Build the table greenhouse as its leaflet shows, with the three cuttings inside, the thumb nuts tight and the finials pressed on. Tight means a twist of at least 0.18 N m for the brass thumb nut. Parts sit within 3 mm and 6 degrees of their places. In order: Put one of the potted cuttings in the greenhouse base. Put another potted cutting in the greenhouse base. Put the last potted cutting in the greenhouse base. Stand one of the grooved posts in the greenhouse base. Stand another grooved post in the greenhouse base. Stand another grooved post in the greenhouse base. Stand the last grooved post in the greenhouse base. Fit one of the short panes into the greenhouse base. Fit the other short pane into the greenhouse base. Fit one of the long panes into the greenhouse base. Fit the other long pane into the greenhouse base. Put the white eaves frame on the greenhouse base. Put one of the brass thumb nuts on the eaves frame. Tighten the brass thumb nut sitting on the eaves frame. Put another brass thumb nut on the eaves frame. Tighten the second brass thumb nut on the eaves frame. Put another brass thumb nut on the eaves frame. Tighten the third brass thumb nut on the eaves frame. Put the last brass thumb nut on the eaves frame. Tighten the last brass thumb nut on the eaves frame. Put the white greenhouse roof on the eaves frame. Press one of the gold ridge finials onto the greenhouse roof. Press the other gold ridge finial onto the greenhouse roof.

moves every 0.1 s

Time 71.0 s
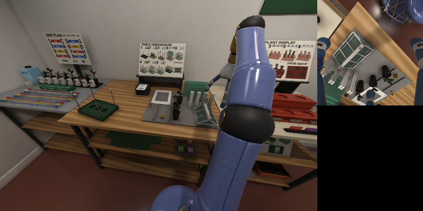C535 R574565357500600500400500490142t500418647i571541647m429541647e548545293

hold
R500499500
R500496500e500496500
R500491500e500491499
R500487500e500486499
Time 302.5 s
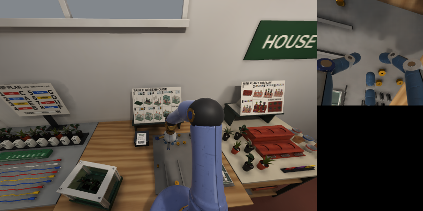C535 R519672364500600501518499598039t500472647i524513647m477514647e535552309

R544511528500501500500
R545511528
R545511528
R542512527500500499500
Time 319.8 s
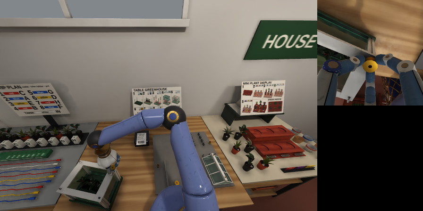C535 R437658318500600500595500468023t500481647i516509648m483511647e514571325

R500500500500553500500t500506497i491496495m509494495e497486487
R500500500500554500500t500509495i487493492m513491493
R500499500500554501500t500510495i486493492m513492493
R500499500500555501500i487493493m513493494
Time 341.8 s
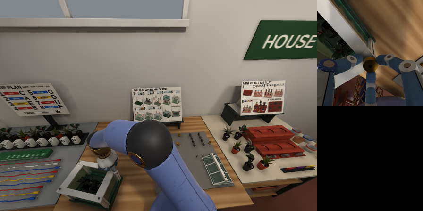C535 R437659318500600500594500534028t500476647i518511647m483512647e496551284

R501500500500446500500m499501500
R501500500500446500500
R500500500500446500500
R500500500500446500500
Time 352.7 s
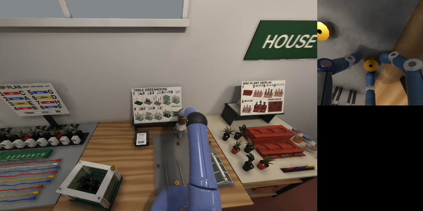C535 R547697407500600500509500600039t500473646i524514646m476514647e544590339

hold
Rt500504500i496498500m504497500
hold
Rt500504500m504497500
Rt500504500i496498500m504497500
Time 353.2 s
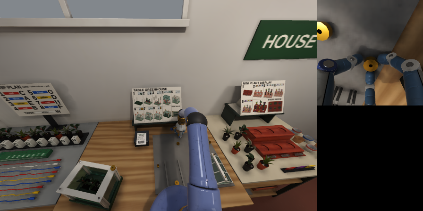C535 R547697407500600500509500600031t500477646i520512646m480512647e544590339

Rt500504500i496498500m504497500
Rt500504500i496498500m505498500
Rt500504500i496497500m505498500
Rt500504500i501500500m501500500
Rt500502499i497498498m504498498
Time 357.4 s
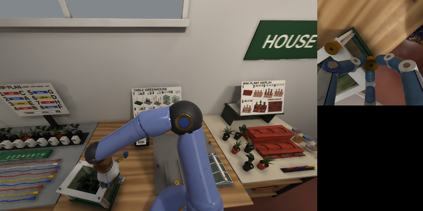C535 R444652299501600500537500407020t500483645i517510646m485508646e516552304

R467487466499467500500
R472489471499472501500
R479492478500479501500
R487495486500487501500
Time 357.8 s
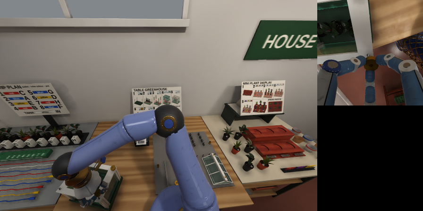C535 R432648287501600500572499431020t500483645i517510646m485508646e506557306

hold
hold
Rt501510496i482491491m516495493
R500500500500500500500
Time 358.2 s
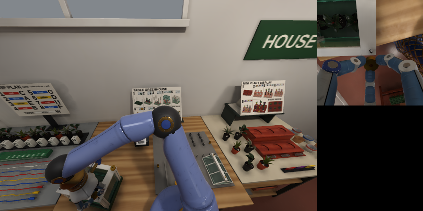C535 R431647285500600500575500434020t500483645i517510646m485509646e505557306

hold
hold
R501505500
R501512501
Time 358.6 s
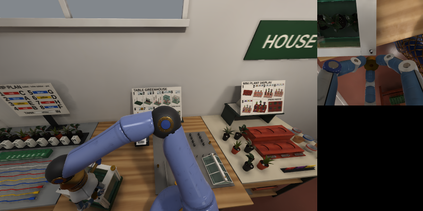C535 R431648285500600500575500434020t500483646i517510646m485509646e504558307

R501514501
R501513501
R501510501
R501507501
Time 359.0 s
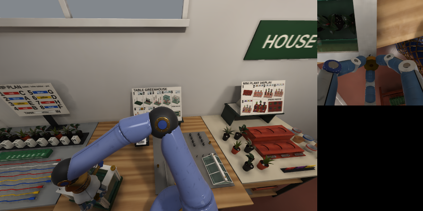C535 R431654286500600500575500434020t500483646i517510646m485509646e503559308

R500506500
R500505500
R500503500
hold
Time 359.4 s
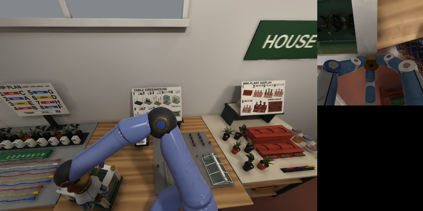C535 R431656286500600500575500434020t500483646i517510646m485509646e502560308

Rt501509496i482491490m516495492
hold
Rt501508496
R500501500500502500500t501507497i483492491m515496493
R500502500500504500500t501507497i484492492m514496494
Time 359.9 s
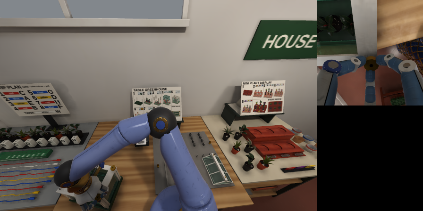C535 R431657286500600500574500433020t500483646i517510646m485509646e502560308

R500502500500505500500t501506497i484493492m513497494
R501501499500509500500t501506497i485493492
R501500499500525500500t501506497m512497494
R500501499500542501500t501507497m512497495
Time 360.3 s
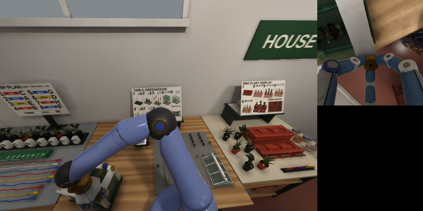C535 R431657286500600500553500415020t500482646i517509646m486509646e502559306

R500500499500551501500t501507497i485495493m511497495
R500500499500553500500t501507497
R500500499499553500500
R500500499499553500500
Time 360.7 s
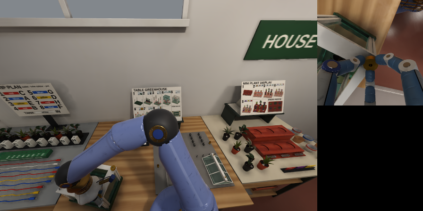C535 R431657286500600500477500403020t500481646i517509646m485508646e501554298

R500500498500553500500
R500500498500553500500
R500500498500553500500
R500500498500552500500t501507497i484495493m511498496
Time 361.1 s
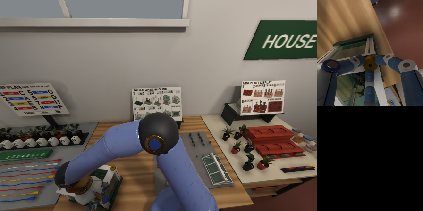C535 R431657286500600500415501448020t500481646i516509646m485508646e500551291

R500500498500552501500
R499500498500553501500
R499501498499553500500t501507497i486495493
R499501498499553500500
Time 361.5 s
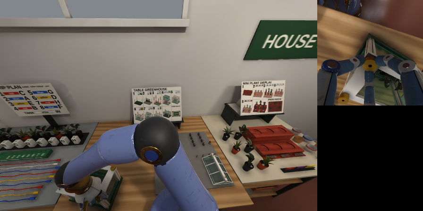C535 R431657286501600500403501524020t500481646i515510646m484508647e499549285

R499500498500553501500
R499500498500553501500
R499501499500552500500t501507497i487493493m514499494
R498501499500552500500t501506497
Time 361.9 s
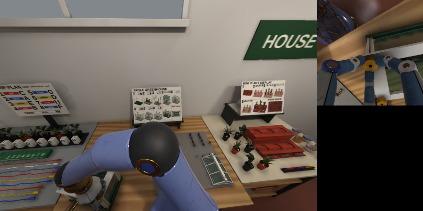C535 R431657286501600500440500580020t500482646i515510646m483508647e498548280

R498500499500553501500i488493494
R499500499500553501500
R499501499500553500500
R499501499500553500500
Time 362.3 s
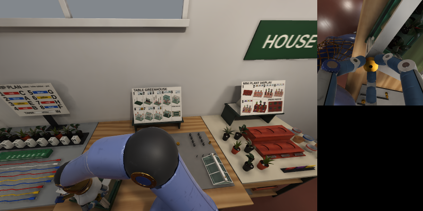C535 R431657286501600500515500599020t500483645i516508646m485512647e497548276

R500501499500552501500t501505498i485497493m512493494
R500501500500552501500t501505498i484499493m511490494
R500500500500553500500t501505498
R500501499500553500500t501505498i484500493
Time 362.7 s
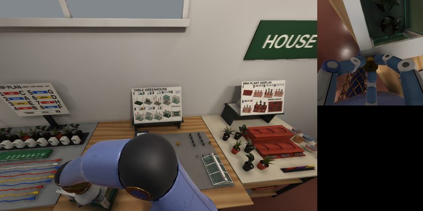C535 R431657286500600500586500551020t500483645i516507646m485513646e496548272

R501501498500552500500t501505498m511490494
R501500498500549500500t501505498i484500493
R500501498500531500500t501505498i484501493m511489493
R500501498500511500500
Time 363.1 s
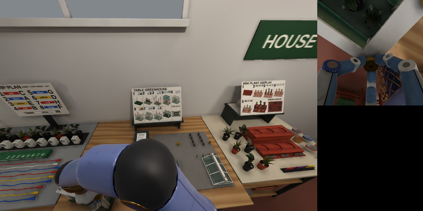C535 R431657286500600500600500496020t500483645i517508645m485512646e495548269

Rt501505498m510489494
hold
R500500499500500500500
hold
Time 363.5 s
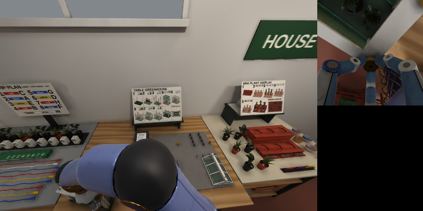C535 R431657286500600500600500495020t500483645i516509645m484511646e495548269

R500500499
hold
R500500500500500500500
hold
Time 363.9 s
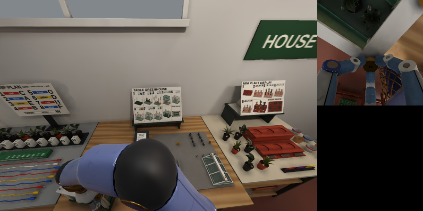C535 R431657287500600500600500495020t500483645i515509645m483511647e495548269

hold
R500500499
R500500500500500500500
hold
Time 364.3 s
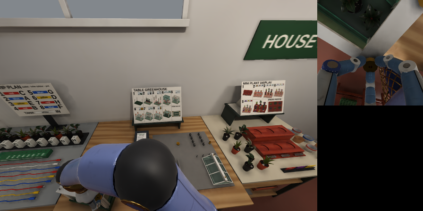C535 R431657287500600500600500494020t500483645i514510645m483510647e495548269

Rt501506498i487499495m513490493
hold
hold
R500500498500497500500t501503499i493499498m507494497
R500501496500494500500t500500499i499500500m501499500
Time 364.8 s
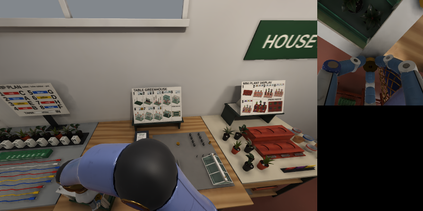C535 R431657287500600500600500497021t500483646i515510646m483510647e496548269

R500501496500493500500t500499500i501500500m499500500
R500501497500490500500t500499500i501501499m498501500
R500501499500474500500t500498500i500501499m497502500
R501500500500456499500
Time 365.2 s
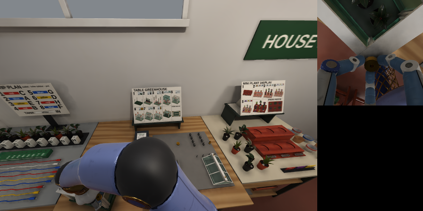C535 R431658286500600500596500527026t500480646i518512646m481511647e496548270

R500500500500447500500
R500500500500445500500
R500500500500446500500
R500500500500446500500i499499499
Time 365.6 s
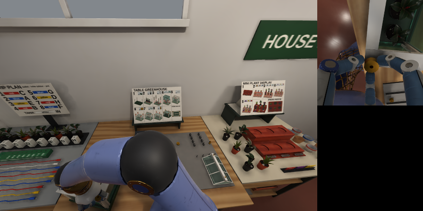C535 R431658286500600500547500588028t500479646i518512645m480512647e496548274

R500500500500446500500
R500499500500446500500
R500499501500446500500
R500500501500445500500t500498500i501500501m499500500
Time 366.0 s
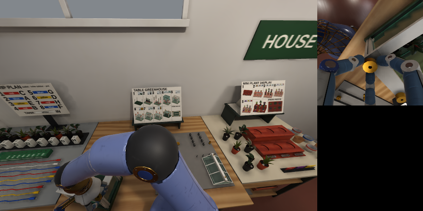C535 R431657286500600500467500595027t500479646i517512645m480512647e497548278

R500500500500445500500i502500501
R500500500500446500500
R500500500500446499500t500498501i502500501
R500500500500446499500
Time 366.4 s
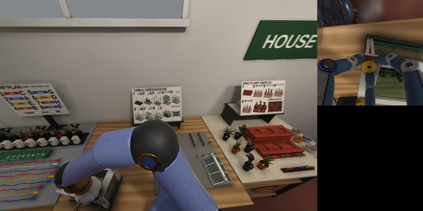C535 R431658286500600500409500541030t500477646i519512646m479512647e498549282

R500500500500446500500i502500501
R501499500500446500500
R501499500500446500500
R500500500500446500500
